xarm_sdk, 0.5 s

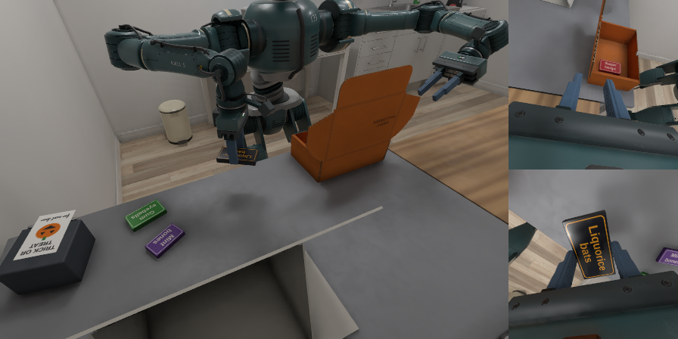R 399 -341 125, -1 -1 -100, 81 -59 0, 54. L 490 203 197, -1 -82 -57, -100 2 -1, 34. Base. Camera 903 -503 489, -72 30 -63, 42 91 -5
right.set_servo_cartesian([399.4, -340.5, 125.5, -179.9, 0.6, 54.2])
right.set_gripper_position(418)
left.set_servo_cartesian([489.8, 203.1, 197.4, -178.6, -55.4, -92.1])
left.set_gripper_position(264)
base.move(0.0, 0.0, 0.0)

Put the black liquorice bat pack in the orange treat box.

right.set_servo_cartesian([397.8, -215.0, 127.8, -180.4, 0.3, 19.9])
right.set_gripper_position(358)
left.set_servo_cartesian([489.8, 203.3, 197.3, -178.7, -55.4, -92.0])
base.move(0.0, 0.2, 0.0)
